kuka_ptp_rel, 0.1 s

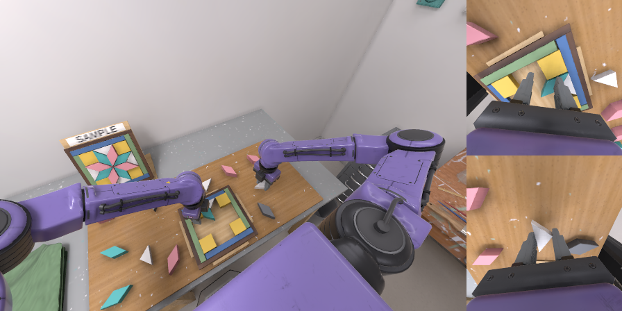R joints 89 87 64 124 -83 -81 -35, 365 -356 69, 0 0 -100, -99 -15 0, 33. L joints 99 0 58 94 -64 -68 -22, 390 -68 72, 0 0 -100, 76 -65 0, 42. Torso joints 809. Base. Camera 114 -43 719, 54 -34 -77, -54 -84 0

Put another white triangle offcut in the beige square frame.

R: PTP_REL {A1 -0.04, A2 -2.30, A3 0.06, A4 0.79, A5 -0.06, A6 -0.35, A7 -0.39}
R: GRIP(22.8)
L: PTP_REL {A1 1.59, A2 2.81, A3 -1.46, A4 3.88, A5 -1.59, A6 1.41, A7 4.45}
L: GRIP(48.3)
